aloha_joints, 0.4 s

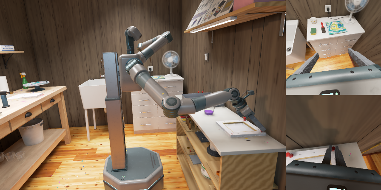R joints 37 53 -23 78 -140 63 25, 753 -635 841, 63 -22 -75, -32 -95 0, 15. L joints 122 8 74 137 -73 -68 102, 227 710 1143, 22 66 -72, 97 -17 15, 128. Torso joints 662. Base. Camera 44 -1502 1303, 6 97 -25, 100 -7 -5
[2.125, 0.139, 1.296, 2.398, -1.272, -1.181, 1.779, 1.00, 0.650, 0.931, -0.405, 1.370, -2.436, 1.107, 0.443, 0.11, 0.662, 0.000, 0.000, 0.000]

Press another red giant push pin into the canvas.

[2.121, 0.129, 1.296, 2.397, -1.275, -1.177, 1.789, 1.00, 0.637, 0.910, -0.416, 1.328, -2.441, 1.076, 0.430, 0.00, 0.661, 0.000, 0.000, 0.000]
